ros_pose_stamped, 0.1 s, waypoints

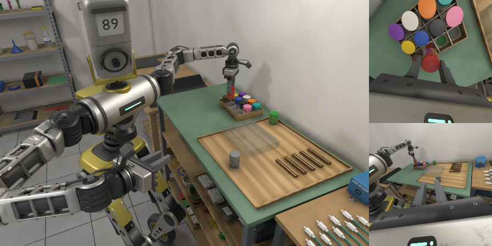R 370 -134 268, 0 98 -17, 100 0 0, 21. L 151 641 135, 0 0 -100, 19 -98 0, 43. Base. Camera 777 -518 705, -55 66 -51, 79 62 -5
right_pose: {position: {x: 0.3703, y: -0.1339, z: 0.2683}, orientation: {x: -0.542, y: -0.541, z: -0.455, w: 0.455}}
right_gripper: {position: 0.0209}
left_pose: {position: {x: 0.1506, y: 0.6415, z: 0.1347}, orientation: {x: 0.995, y: 0.096, z: 0.000, w: 0.001}}
left_gripper: {position: 0.0428}
base: {forward: 0.0000, left: 0.0000, turn_left: 0.000}

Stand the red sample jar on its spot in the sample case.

right_pose: {position: {x: 0.3700, y: -0.1348, z: 0.2683}, orientation: {x: -0.542, y: -0.541, z: -0.455, w: 0.454}}
left_pose: {position: {x: 0.1506, y: 0.6415, z: 0.1246}, orientation: {x: 0.996, y: 0.093, z: 0.003, w: 0.003}}
left_gripper: {position: 0.0379}
base: {forward: 0.0000, left: 0.0000, turn_left: -0.001}
